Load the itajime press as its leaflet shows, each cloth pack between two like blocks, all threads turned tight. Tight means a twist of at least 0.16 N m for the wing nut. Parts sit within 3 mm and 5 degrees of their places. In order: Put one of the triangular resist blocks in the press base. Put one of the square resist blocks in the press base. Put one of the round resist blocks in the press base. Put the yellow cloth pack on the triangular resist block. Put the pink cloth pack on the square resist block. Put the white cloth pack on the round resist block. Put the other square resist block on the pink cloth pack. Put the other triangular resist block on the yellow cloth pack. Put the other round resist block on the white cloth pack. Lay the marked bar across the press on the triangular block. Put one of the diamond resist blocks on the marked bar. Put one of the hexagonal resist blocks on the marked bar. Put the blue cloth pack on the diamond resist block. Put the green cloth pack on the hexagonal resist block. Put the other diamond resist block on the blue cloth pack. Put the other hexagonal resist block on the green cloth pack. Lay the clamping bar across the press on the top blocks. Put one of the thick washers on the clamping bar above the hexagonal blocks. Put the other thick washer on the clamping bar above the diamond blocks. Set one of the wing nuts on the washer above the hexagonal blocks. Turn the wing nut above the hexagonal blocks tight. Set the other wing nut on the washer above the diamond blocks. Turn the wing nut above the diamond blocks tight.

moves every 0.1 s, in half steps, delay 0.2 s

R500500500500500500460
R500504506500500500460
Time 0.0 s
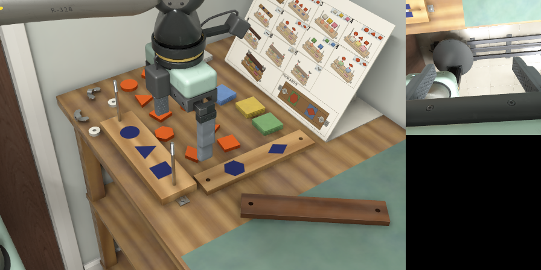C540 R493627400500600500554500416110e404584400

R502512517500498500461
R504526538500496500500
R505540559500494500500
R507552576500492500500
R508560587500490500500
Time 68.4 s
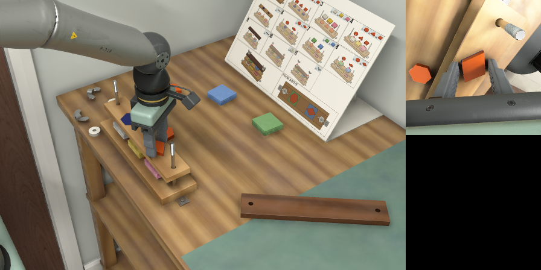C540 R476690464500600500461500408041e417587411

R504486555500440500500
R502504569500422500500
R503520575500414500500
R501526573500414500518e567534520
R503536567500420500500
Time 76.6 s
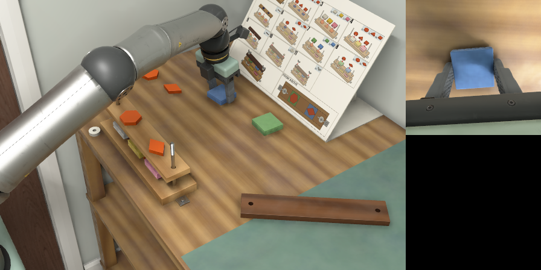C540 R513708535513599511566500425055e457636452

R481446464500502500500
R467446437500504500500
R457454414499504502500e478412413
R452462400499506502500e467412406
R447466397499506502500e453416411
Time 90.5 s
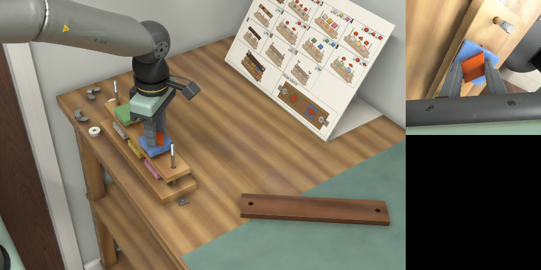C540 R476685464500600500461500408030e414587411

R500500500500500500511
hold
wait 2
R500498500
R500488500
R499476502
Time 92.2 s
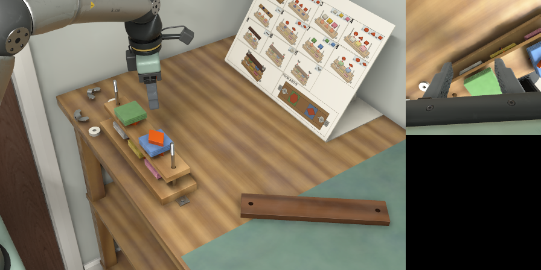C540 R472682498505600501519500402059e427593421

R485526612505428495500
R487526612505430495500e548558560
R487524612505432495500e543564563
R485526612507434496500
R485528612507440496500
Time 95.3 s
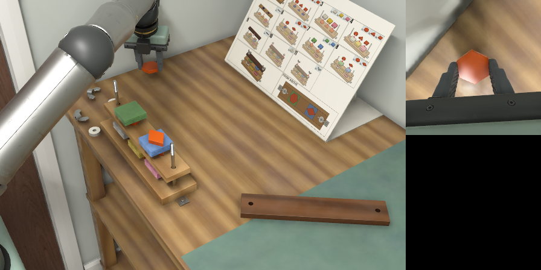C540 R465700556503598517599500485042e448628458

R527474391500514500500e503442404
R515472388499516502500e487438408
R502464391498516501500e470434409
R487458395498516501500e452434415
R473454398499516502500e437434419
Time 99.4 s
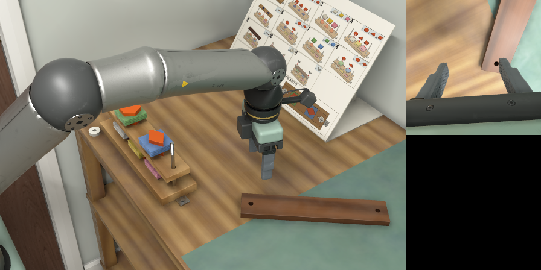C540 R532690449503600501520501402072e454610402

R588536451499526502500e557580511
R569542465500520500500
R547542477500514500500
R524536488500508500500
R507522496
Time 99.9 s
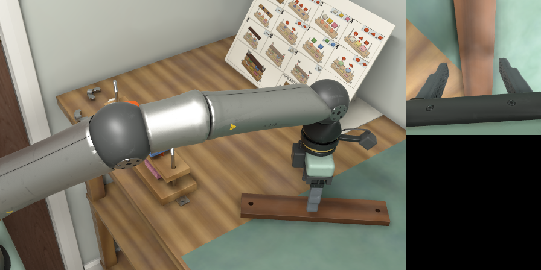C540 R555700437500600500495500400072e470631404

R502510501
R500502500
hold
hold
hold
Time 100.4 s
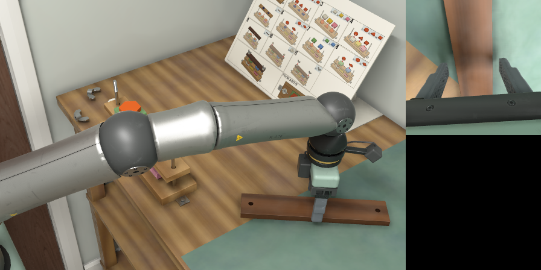C540 R557704436500600500493500400072e472636405

R500512500
R499522502
R500522500
R500516500
hold
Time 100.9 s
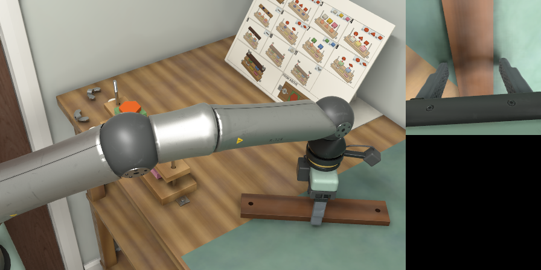C540 R557707436500600500493500400072e472636405

R500504500500500500460
R500500500500500500460
R500500500500500500460
R500500500500500500490
R500498500500500500490
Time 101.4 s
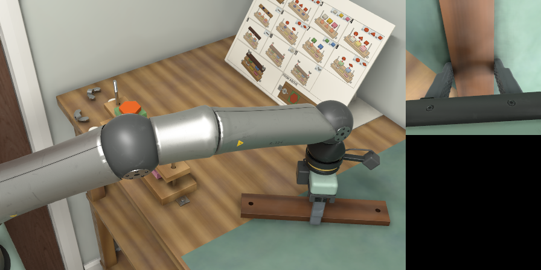C540 R557709436500600500493500400055e473637405

R500484500500500500490
R495468505500502500500
R474454518500506500500
R450444534500512500500
R426442551500518500500e454424500
R411448561500524500500e447422505
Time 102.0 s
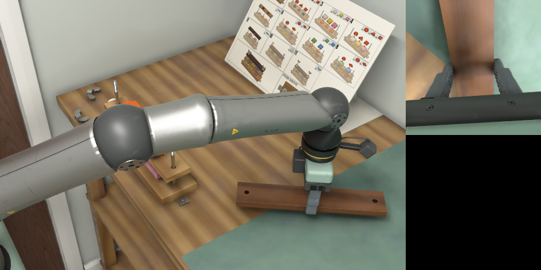C540 R553701438500600500489500401055e470632405

R406454566499528502500
R403454567499530502500
R403456567499532502500
R403454567500534500500
R403456567500534500500e439450521
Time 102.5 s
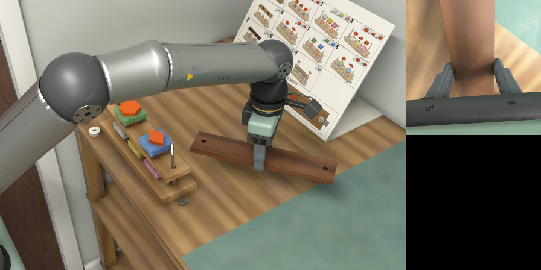C540 R528688456500600500464500407055e455611408

R404456565502534501500
R404456565501534502500
R404456565499534502500
R403458561500532500500
R402460548500528500500
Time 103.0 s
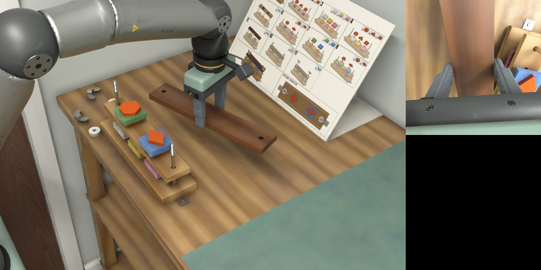C540 R501676474500600500436500423055e437598415

R406470525500524500500
R415482502499518502500
R421496477499516502500
R431510465500514500500
R456520472500508500500
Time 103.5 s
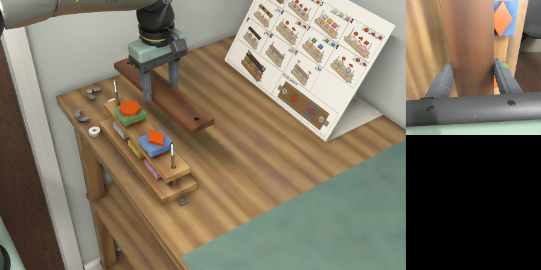C540 R476668482500600500420500441055e419589417

R483524487499504502500
R497518495499502502500
hold
hold
hold
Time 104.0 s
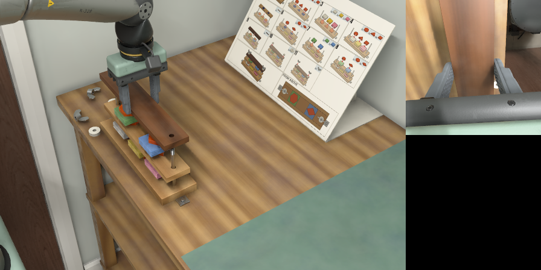C540 R468673477500600500416500446055e409585414

R500500500
R500502500
R500506500502500499500
R500510500
R500514500500500500500
R500518500
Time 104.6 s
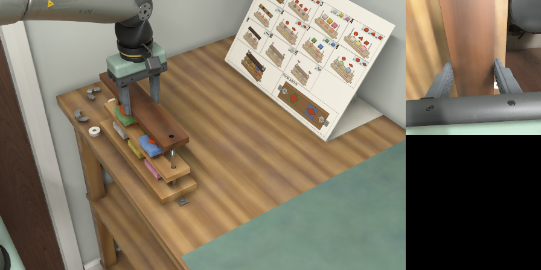C540 R468674477500600500416500446055e409585414

R500524500
R500530500e517504498
R500526500
R500516500
R498508499
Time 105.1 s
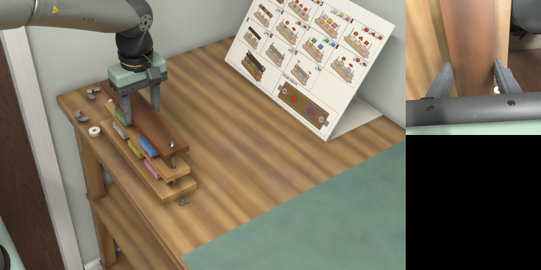C540 R468680477500600500416500446055e412586414

R500502500
hold
hold
R500502500500500500511
hold
hold
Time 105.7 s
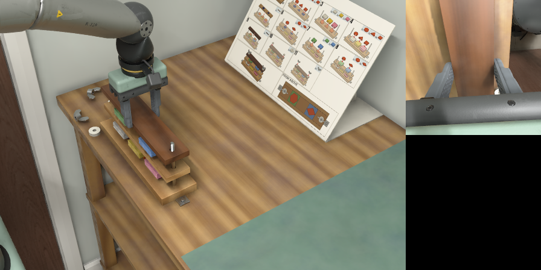C540 R468682477500600500416500446055e413586414

hold
R500492500
R500480500
R496466507500496500500
R490456522500492500500
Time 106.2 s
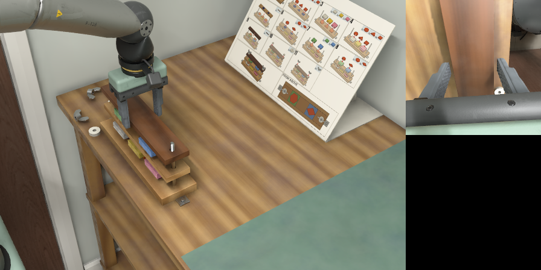C540 R468681477500600500416500446066e413586414

R479458548500488500500
R467472576500482500500
R458486596500474500478
R452496603500468500500
R449500605500466500500
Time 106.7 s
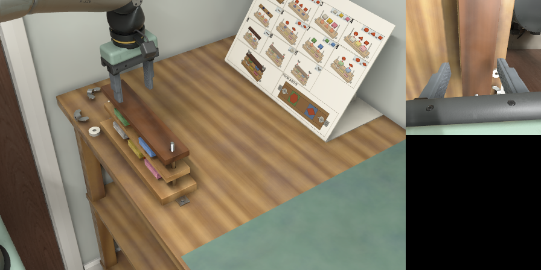C540 R462672490500600500423500436066e412587417

R450502601500466500500e544528553
R454504589500468500500
R463506571500474500500
R469520554502478501500
R476542543502478501500
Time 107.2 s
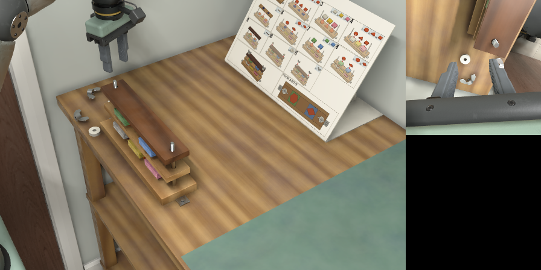C540 R449672516500600500447500415044e423593430

R482566535500476500500
R485586527500474500500
R490596516500476500500e534532530
R495596509500478500500e533534525
R498580506502484501500e523528521
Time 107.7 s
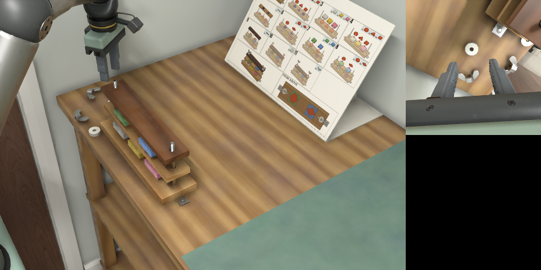C540 R443688526500600500467500405044e429600441

R498552501502492501500e515516512
R500526500
hold
R500502500
hold
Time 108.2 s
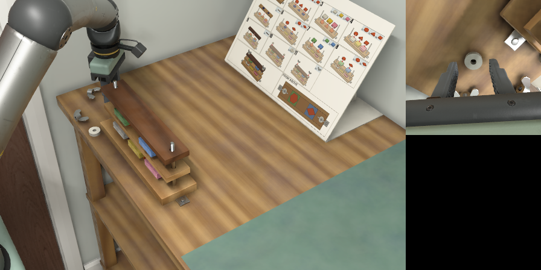C540 R443704527500600500477500403044e435606446

hold
R501512498
R501522498
R500524500500498500500
R500518500
R500510500
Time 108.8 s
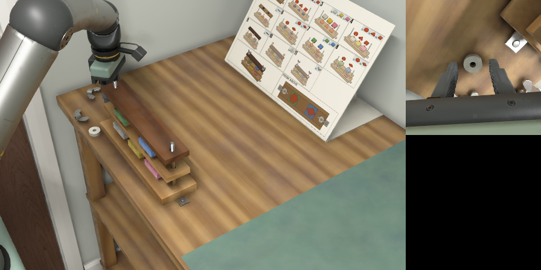C540 R443707527500600500477500403044e435607447

hold
hold
R500500500500500500460
R500500500500500500460
R500500500500500500468
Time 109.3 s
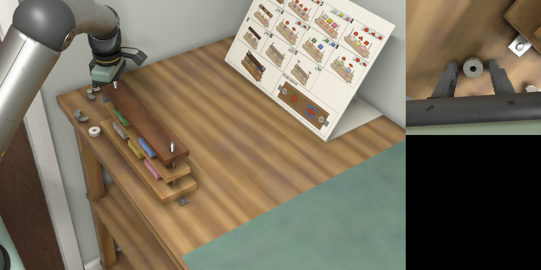C540 R443709527500600500477500403044e436608447

hold
R500494500
R500480500
R501456498
R501430496
R504410493
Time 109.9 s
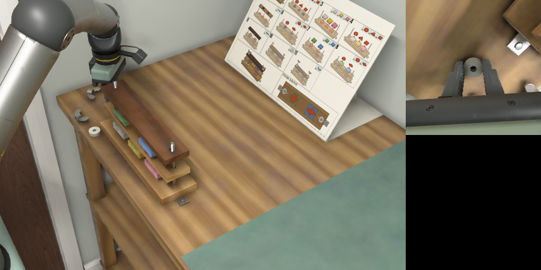C540 R443707527500600500477500403025e435607447

R506398485e481470464
R509402475e482470458
R513414466498498499500
R517428459
R519444451
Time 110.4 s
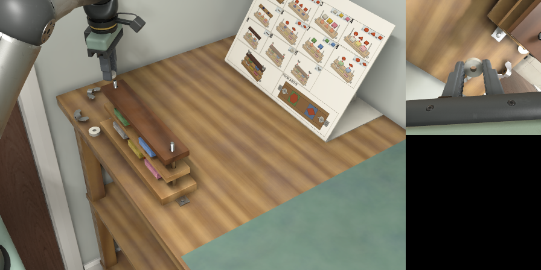C540 R444683524500600501477501403025e429599438

R523458444
R525470436
R524480440
R518486457500498500500
R509492475
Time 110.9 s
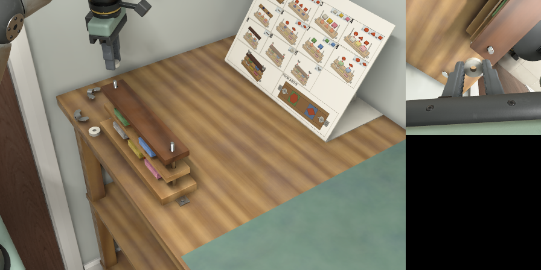C540 R450668509500600500478500402025e422591425

R503498490
hold
hold
hold
R493514502
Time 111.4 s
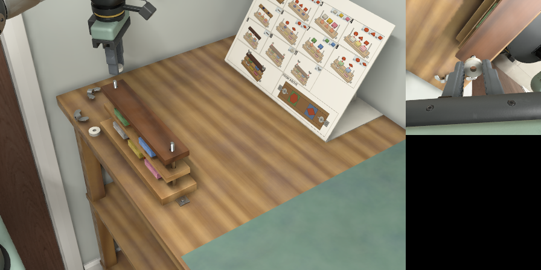C540 R452667503500600500479500402025e418589421

R489528503
R489532501
R494530500e512506501
R498522501
R500514500
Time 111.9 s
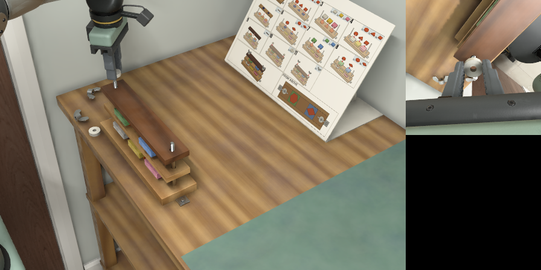C540 R451671503500600500479500402025e419589422

R498510499
R500512500
R502516501
R500518500
R500514500
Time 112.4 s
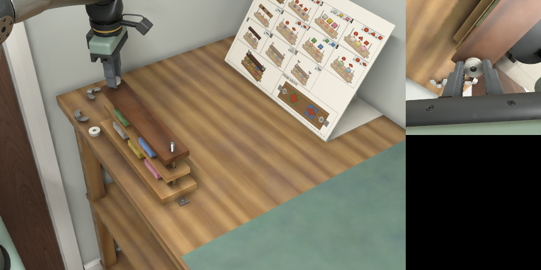C540 R450676504500600500479500402025e421590422

R500508500
hold
hold
hold
R500500500500500500513
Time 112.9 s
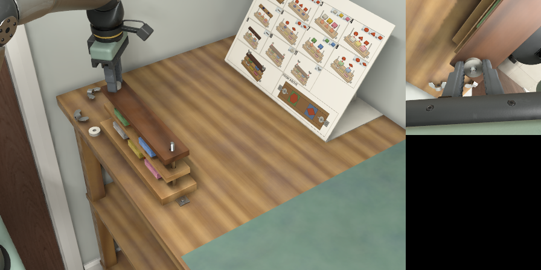C540 R450679504500600500479500402025e422591423

hold
R500498500
R500486500
R496468499
R479450492499496496500
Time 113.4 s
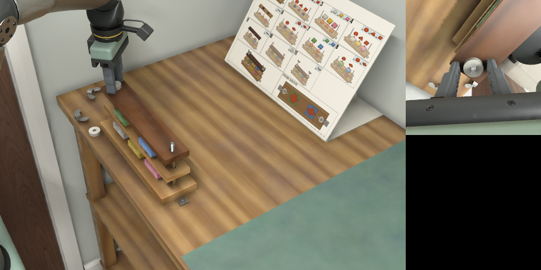C540 R450678504500600500479500402038e422591423

R460444487498494493500
R448460484498492491500
R450488485498490491500
R460526487499490489500
R472562490498488485506
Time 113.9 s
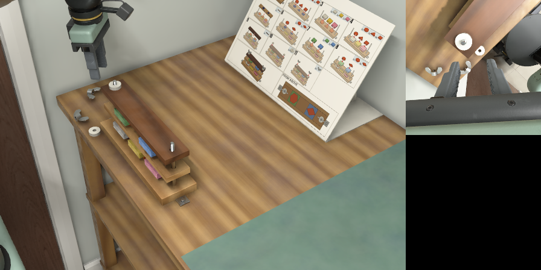C540 R441667501506600499484500401038e410586419

R481592493498484483500
R489610495499482481500
R496612499501484482500e541516532
R498600501500486485500
R500572500500492492500
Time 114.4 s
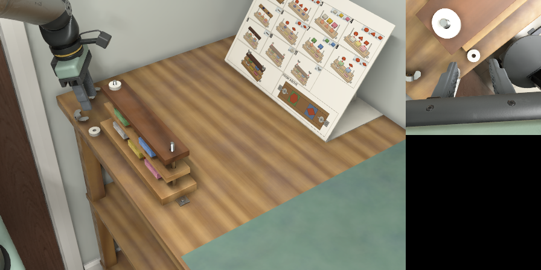C540 R435689499521598499498500400044e407586421

R498544499502496494500
R501518498
R500506500
R500500500
hold
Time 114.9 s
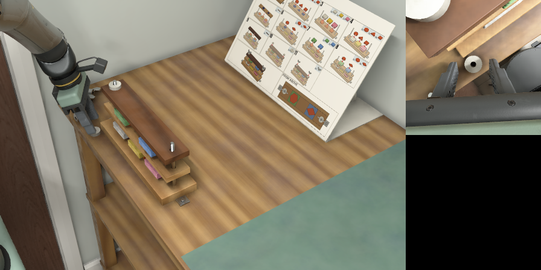C540 R435704499528596501504500400044e415590428

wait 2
R502512501
R502524501
R500524500
R498516499
R500510500
R502504501500500500460
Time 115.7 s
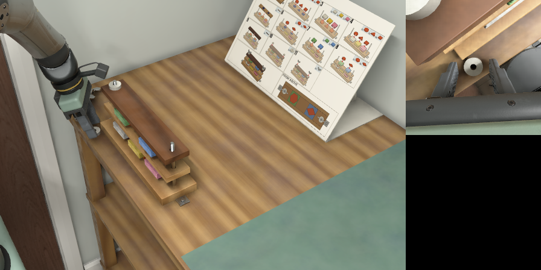C540 R435707499528596501504500400044e417591430

R500500500500500500460
R500500500500500500473
hold
R500498500
R500486500
R498470499
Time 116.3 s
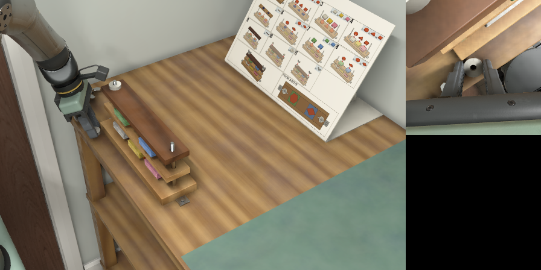C540 R435709499528596501504500400027e417591431

R493444496
R485420494
R485412488
R492418483
R510430472
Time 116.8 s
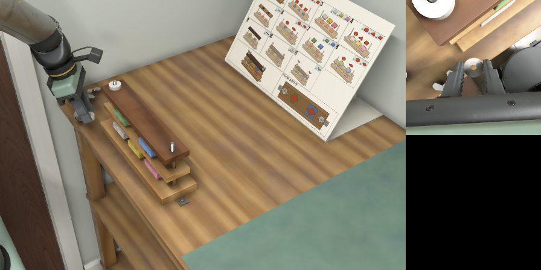C540 R433692497528596502504501400027e405586422

R532444459
R556458445
R575466435
R585472429
R588476426
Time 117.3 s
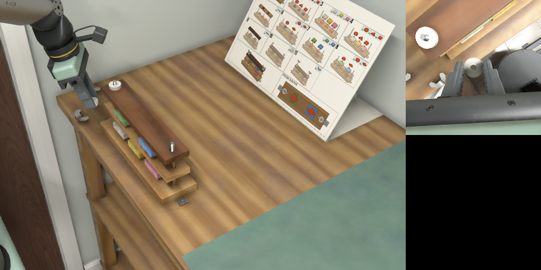C540 R441678487527596502504500400027e391583413

R588476426498498499500
R588476426
R588478426
R587478428500500500500
R582478433
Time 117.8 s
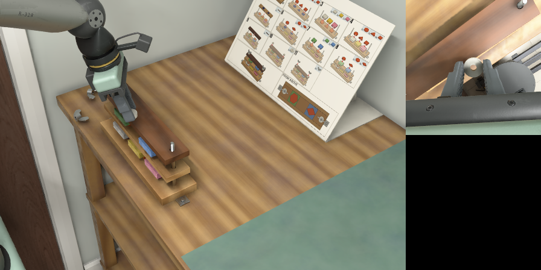C540 R466671466527596501505500400027e386582410

R570482440
R551488458
R531492475
R513496489
hold
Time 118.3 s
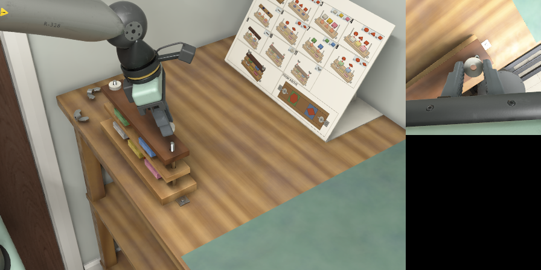C540 R484666451527596502505500400027e392582409

hold
hold
R500514500
R499528502
R499534502
R500530500
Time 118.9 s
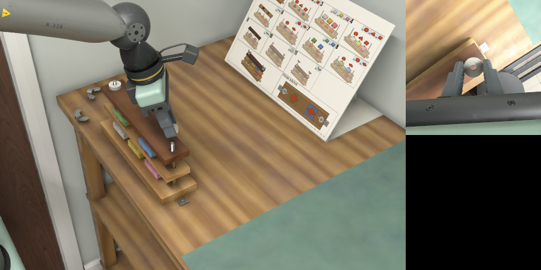C540 R485667450527596501505500400027e393582409

R500520500
R498512499
R498510499
R500514500
R500518500
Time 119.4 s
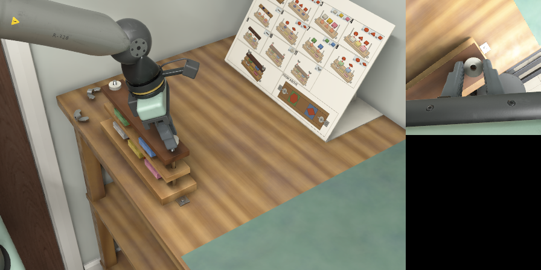C540 R485674450527596501505500400027e396583409

R500520500
R500514500
R500506500
hold
hold
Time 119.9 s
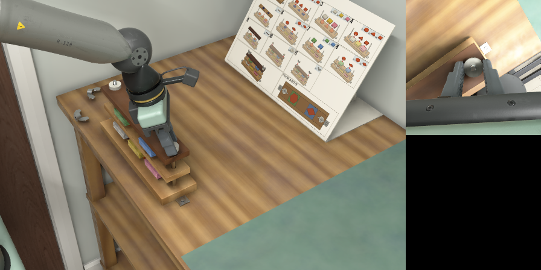C540 R485678450527596501505500400027e398583409

R500500500500500500511
hold
hold
hold
R500492500
R500480500
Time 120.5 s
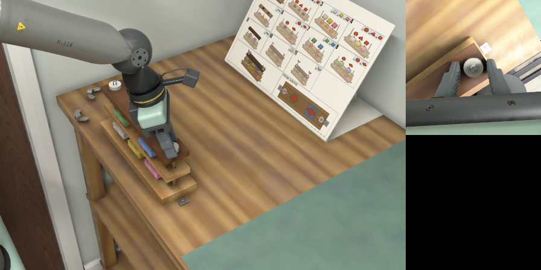C540 R485678450527596501505500400038e398583409

R495466509499500502500
R486458523500502506500
R471462548499504512500
R454478573499504518500
R444492593500506525526
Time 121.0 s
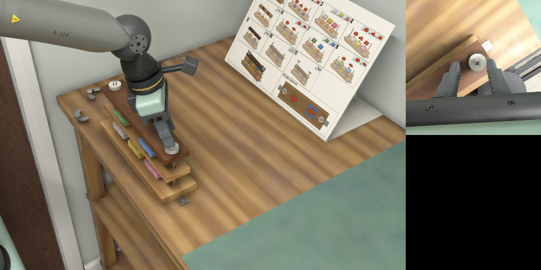C540 R484671452525597501504500400038e395583409

R438500601499508529500e562510516
R435506605500508531500
R433506602501508535500
R430506606502508538500
R430506606504510538500
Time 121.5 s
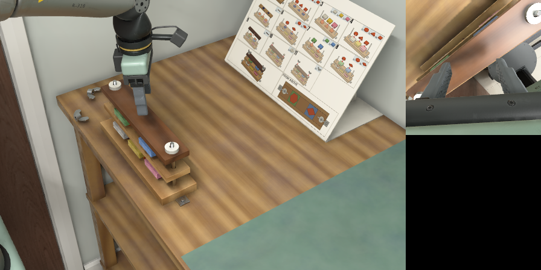C540 R468669477502600500498500400064e408585413

R429502605504510540500
R429500603504510540500
R432500600504510538500
R434498594505510535500e551544549
R442504584506508531500
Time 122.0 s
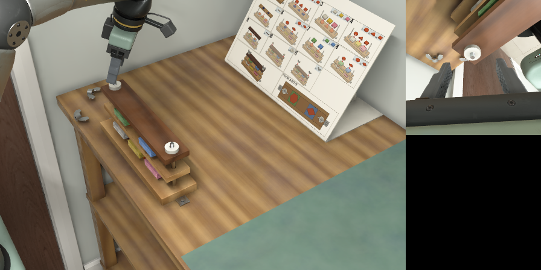C540 R449670506466594503489499401064e427594426

R454512571505506526500
R461524560506506522500
R468542549505506520500
R473560538505506522500
R479578532506506522500
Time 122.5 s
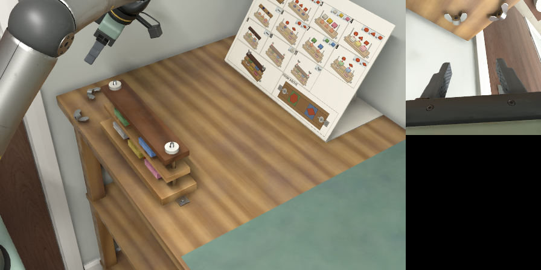C540 R434672528442581510482499402064e438605439

R484588523507506520500
R488590513506506518500
R494576507503506513500
R499552504502504509500e528536505
R499528502e518522501
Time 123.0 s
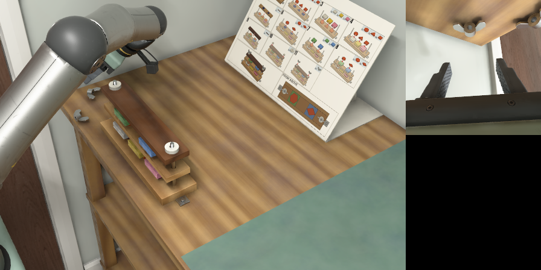C540 R428693536428567517477500403064e449618445

hold
hold
hold
R501516498
R501530498
